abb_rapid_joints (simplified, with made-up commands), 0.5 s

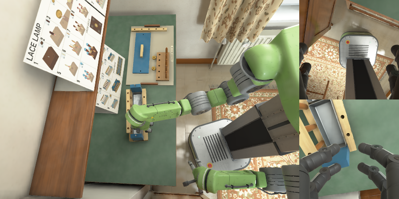R joints 0 2 71 44 115 154 -36, 571 -195 180, 0 -1 -100, -87 49 -1, 27, tips 18 -21 146, 18 22 147, -18 22 146, -18 -22 146. L joints -16 -55 94 80 105 165 -149, 373 124 177, 0 -1 -100, 0 -100 1, 126, tips 18 74 147, 18 -74 147, -18 -74 147, -18 74 147. Torso joints 754. Base. Camera 513 39 1213, -2 -34 -94, -96 27 -8
T_ROB_R: MoveAbsJ [0.4,1.6,71.2,43.6,115.0,153.9,-36.4], v10, fine, tool0;
T_ROB_R: g_MoveTo 27.4;
T_ROB_R: Set_thumb [18.4,-21.3,146.0];
T_ROB_R: Set_index [18.4,22.2,146.5];
T_ROB_R: Set_middle [-18.4,21.9,146.3];
T_ROB_R: Set_ring [-18.4,-22.2,146.1];
T_ROB_L: MoveAbsJ [-16.4,-55.0,93.9,80.4,104.6,164.9,-148.9], v10, fine, tool0;
T_ROB_L: g_MoveTo 126.1;
T_ROB_L: Set_thumb [18.4,74.0,146.6];
T_ROB_L: Set_index [18.4,-74.1,146.5];
T_ROB_L: Set_middle [-18.4,-74.1,146.5];
T_ROB_L: Set_ring [-18.4,74.1,146.5];
Set_torso [753.6];
Set_base [0.0,0.0,0.0];

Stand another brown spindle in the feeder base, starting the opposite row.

T_ROB_R: MoveAbsJ [0.1,1.7,71.1,43.4,114.8,153.9,-36.2], v20, fine, tool0;
T_ROB_R: g_MoveTo 27.3;
T_ROB_R: Set_index [18.4,21.4,146.4];
T_ROB_R: Set_middle [-18.4,22.0,146.3];
T_ROB_R: Set_ring [-18.4,-22.3,146.0];
T_ROB_L: MoveAbsJ [-15.9,-55.0,93.8,80.5,104.8,164.7,-149.2], v20, fine, tool0;
Set_base [-0.1,0.7,-0.1];
